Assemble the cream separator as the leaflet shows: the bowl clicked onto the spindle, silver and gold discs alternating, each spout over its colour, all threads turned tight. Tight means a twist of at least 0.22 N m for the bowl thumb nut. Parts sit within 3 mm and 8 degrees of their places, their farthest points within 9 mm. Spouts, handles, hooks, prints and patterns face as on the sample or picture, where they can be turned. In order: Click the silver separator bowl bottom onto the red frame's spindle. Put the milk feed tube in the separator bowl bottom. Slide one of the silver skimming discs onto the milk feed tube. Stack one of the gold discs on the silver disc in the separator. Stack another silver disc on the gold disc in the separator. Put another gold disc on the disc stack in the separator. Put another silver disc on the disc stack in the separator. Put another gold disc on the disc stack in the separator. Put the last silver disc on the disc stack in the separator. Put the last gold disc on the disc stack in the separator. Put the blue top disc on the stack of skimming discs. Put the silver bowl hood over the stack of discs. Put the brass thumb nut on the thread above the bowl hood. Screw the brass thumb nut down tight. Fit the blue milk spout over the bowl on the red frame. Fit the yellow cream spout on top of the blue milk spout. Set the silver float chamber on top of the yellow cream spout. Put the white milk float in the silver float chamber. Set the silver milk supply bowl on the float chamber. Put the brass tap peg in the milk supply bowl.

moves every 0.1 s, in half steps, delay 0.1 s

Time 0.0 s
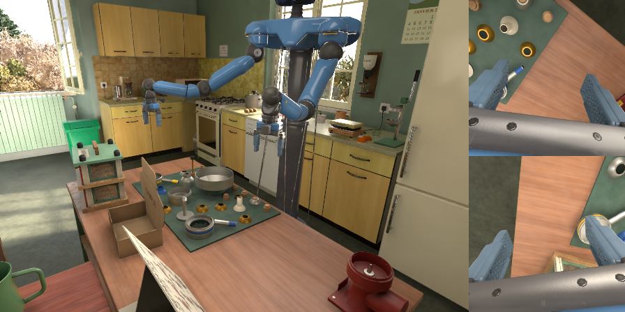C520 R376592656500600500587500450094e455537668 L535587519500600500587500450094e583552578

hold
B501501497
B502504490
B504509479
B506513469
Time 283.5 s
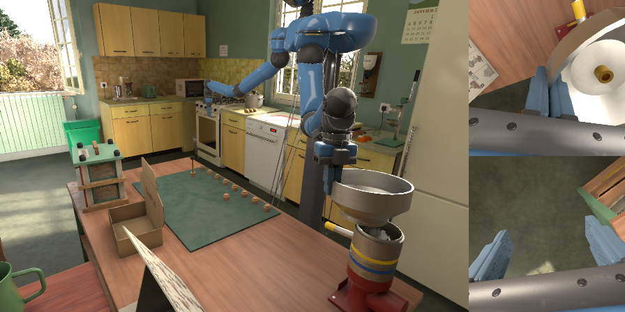C520 R451598775500600500514500401094e510544721 L565578412501600493600499506006e572547490

L528492453504494497500
L518494468
L508496487
L500498498500500498500
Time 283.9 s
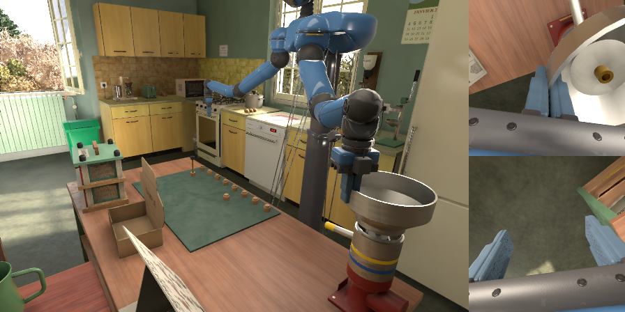C520 R451598775500600500514500401094e510544721 L571577402502600500600498510006e575532481

hold
L500496500501500496500
hold
hold
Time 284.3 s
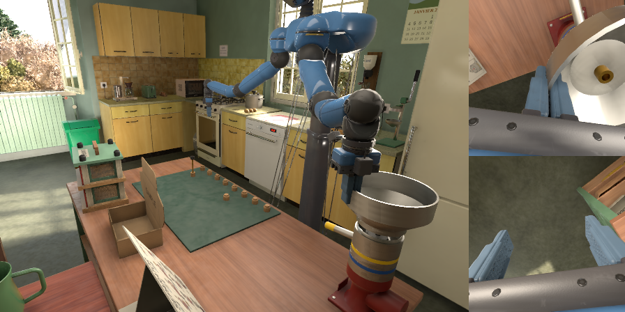C520 R451598775500600500514500401094e510544721 L571577401503600500599497510006e575530480

L501498504
L501498508
L501502508
L501508504
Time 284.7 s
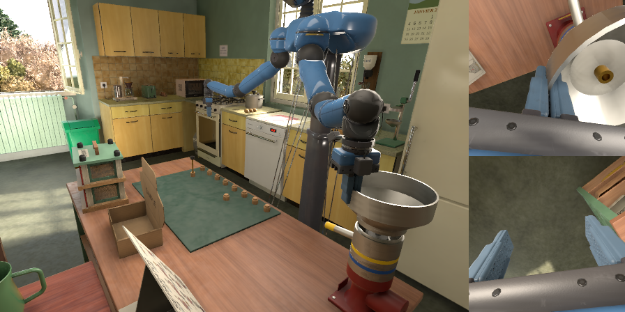C520 R451598775500600500514500401094e510544721 L571578402503600501599497510006e575532481

L500516500
L500520500
L502514500
hold
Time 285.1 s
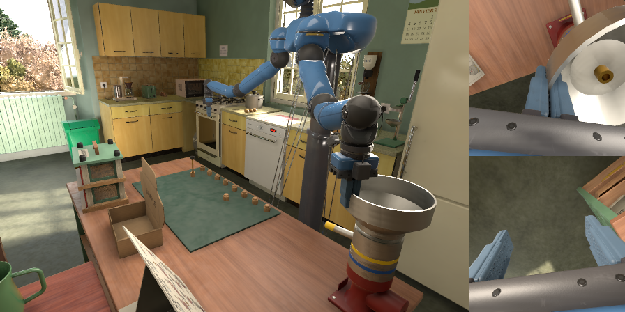C520 R451598775500600500514500401094e510544721 L571582402503600501599497510006e575533481

hold
L500496502
hold
hold
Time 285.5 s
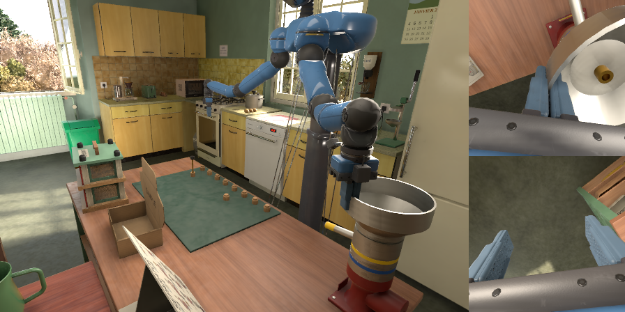C520 R451598775500600500514500401094e510544721 L571582402503600500599497510006e575533481

L502496502
hold
hold
hold
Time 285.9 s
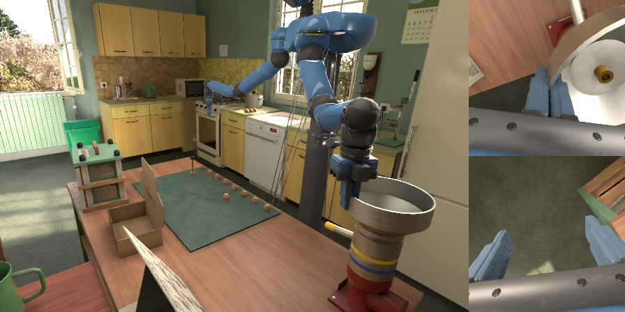C520 R451598775500600500514500401094e510544721 L571582403503600501599497510006e575533482

L502500502
L502502500
L500504500
L500504500500500500512
L500504502
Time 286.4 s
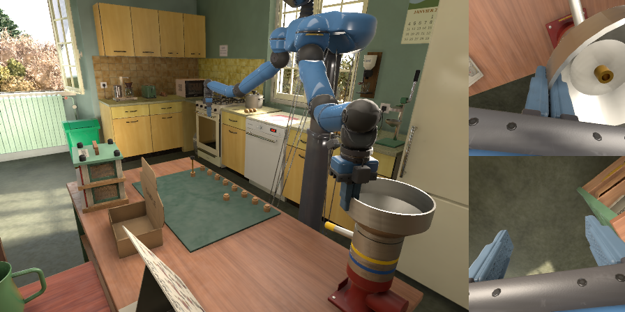C520 R451598775500600500514500401094e510544721 L571583402503600500600497510006e575534482

hold
hold
hold
hold
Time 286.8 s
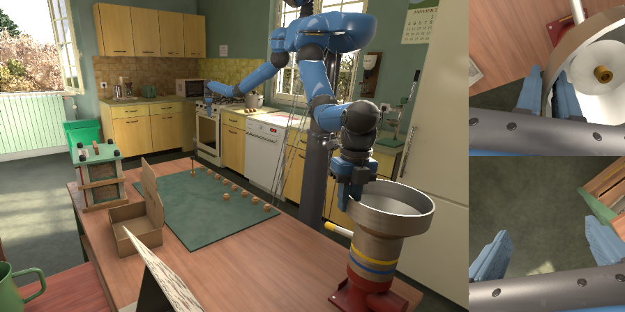C520 R451599775500600500514500401094e510544721 L571583403503600500599497510018e575534482

hold
hold
L502500498
hold
hold
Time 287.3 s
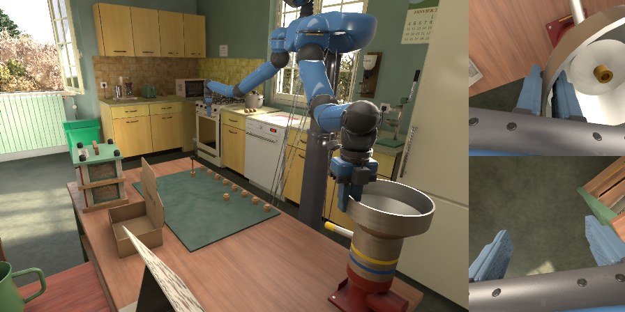C520 R451599775500600500514500401094e510544721 L572584402503600501599497510018e575533481

hold
L500474500
L500446500
L498428504
L495424509498500500524
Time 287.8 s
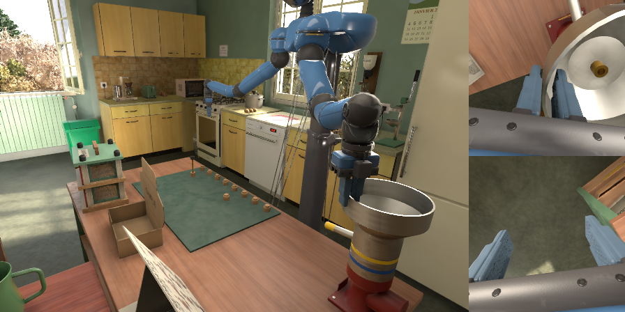C520 R451598775500600500514500401094e510544721 L572576402503600500599497510018e575531481

L491442511486502500500
L486470516471504502500
L478486527467506502500
L471490541466508502500
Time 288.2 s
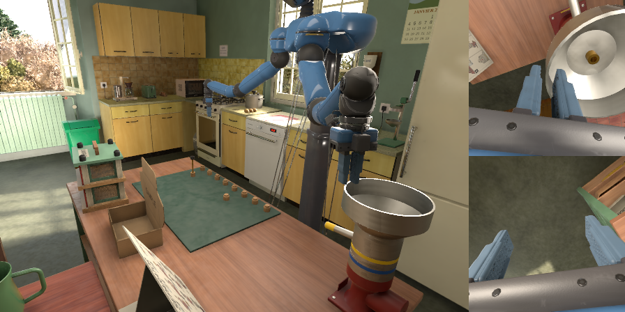C520 R451599775500600500514500401094e510544721 L570565405502599489600499508018e574539485

L460498559467510504500
L452508577473512503500
L447516584482514502500
L445524586486516502500
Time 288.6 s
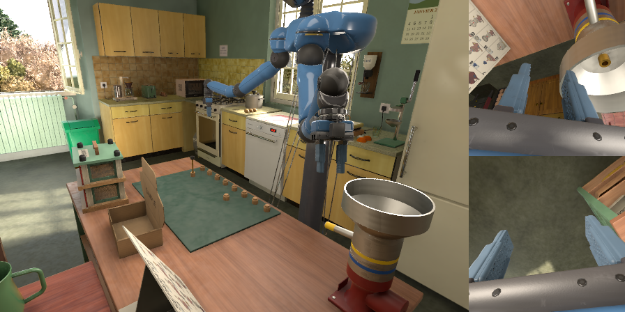C520 R451598775500600500514500401094e510544721 L559565420498593463600502499042e570562505

L447528586490516503500
L446528588494516501500
L446528588496518501500
L444528590498520502500
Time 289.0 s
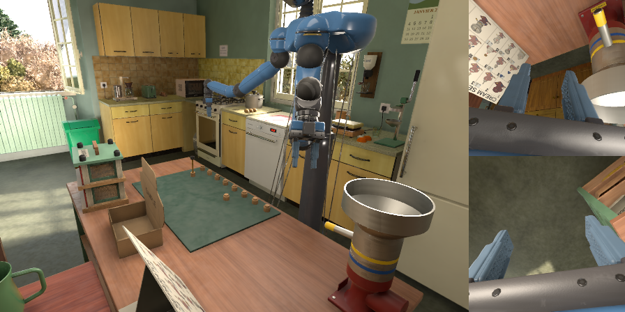C520 R451599775500600500514500401094e510544721 L547570439492590457599503487042e568573523

L444528590500520500500
L446528590502520500500
L446528590502522500500
L446528590504522499500
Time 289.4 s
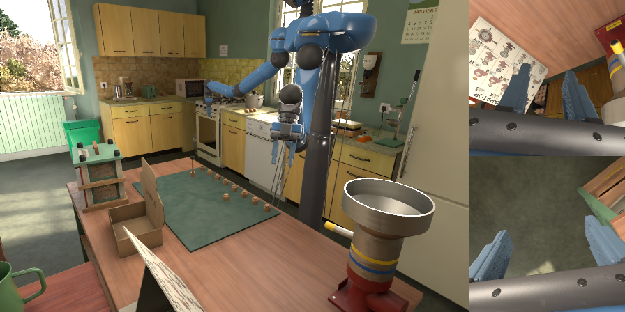C520 R451599775500600500514500401094e510544721 L535576459485589458596503472042e568580539

L446528592506524499500
L446528592506524499500
L446528592506526497500
L446528592506526497500
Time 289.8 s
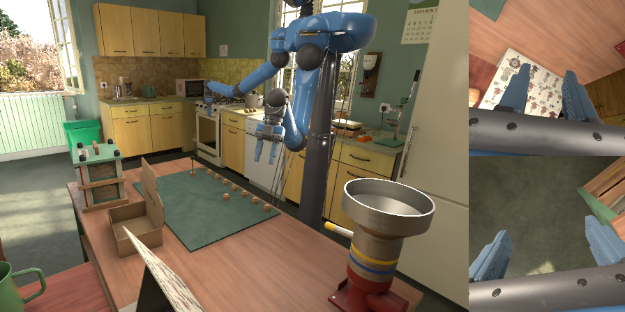C520 R451599775500600500514500401094e510544721 L523582480479591464589503455042e571582551

L446528592506526497500
L446528592508528497500
L446526592509528495500
L448526592507528495500
